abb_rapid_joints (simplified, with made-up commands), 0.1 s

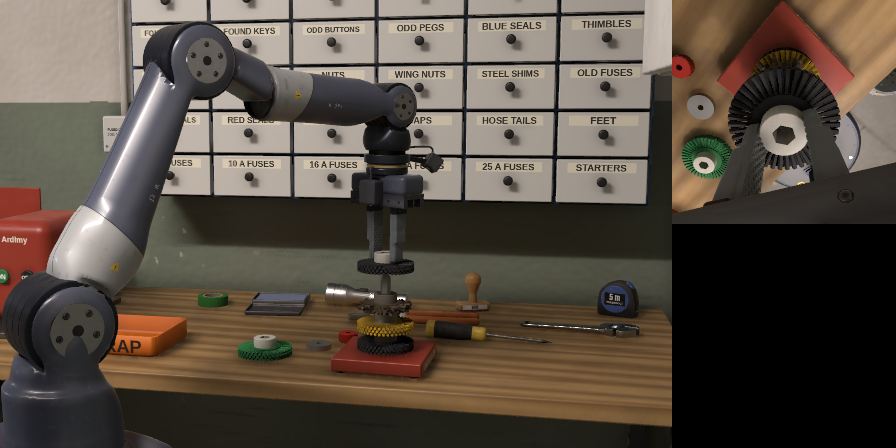R joints 28 35 60 0 86 -8, 517 -238 178, 0 1 -100, -34 -94 -1, 32. Torso joints 448. Camera -778 -781 406, 89 43 -13, 44 -90 0
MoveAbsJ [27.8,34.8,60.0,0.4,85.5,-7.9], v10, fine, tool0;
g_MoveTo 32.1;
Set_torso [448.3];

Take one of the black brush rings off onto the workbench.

MoveAbsJ [29.1,35.5,52.8,0.4,92.0,-9.2], v300, fine, tool0;
g_MoveTo 0.0;
